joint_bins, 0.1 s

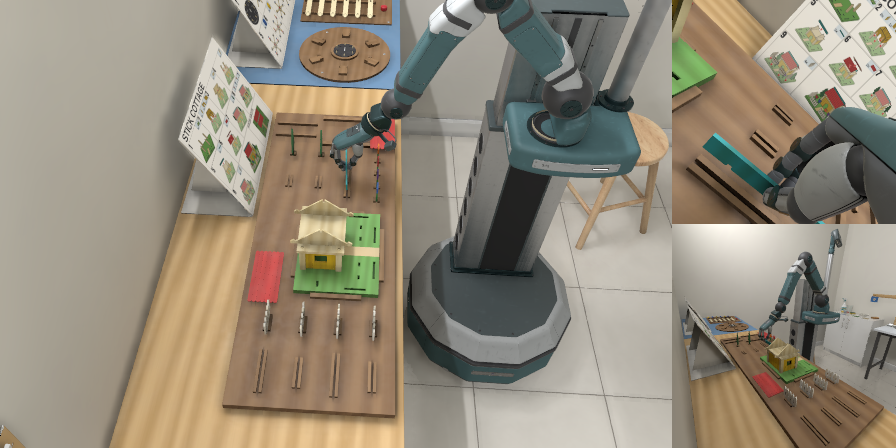R joints 90 35 122 -15 -1, 75 -516 73, -1 -2 -100, 1 -100 2, 0, tips 15 40 124, 21 54 125, 4 56 125. Torso joints 629. Base. Camera 1287 -469 1258, -65 -4 -76, -7 100 1

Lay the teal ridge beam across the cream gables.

128 120 128 131 128 0 128 128 128 128 128 128 128 128 128 128 128 128 128
